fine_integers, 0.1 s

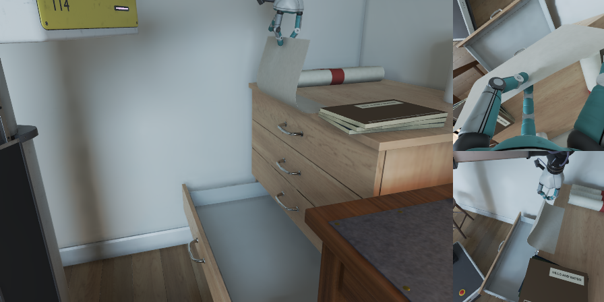R 398 701 1043, -14 14 -98, 55 83 4, 71, tips 0 -9 147, 97 56 127, -8 5 147. Camera 462 -471 1100, -20 91 -35, 98 21 -2
39827,70114,104296,-8472,-28406,-1380,7133,0,-878,14667,9748,5647,12666,-833,467,14691

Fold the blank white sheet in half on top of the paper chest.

40582,70585,104340,-8510,-29138,-2729,6892,0,-774,14695,9749,5645,12668,-599,364,14569
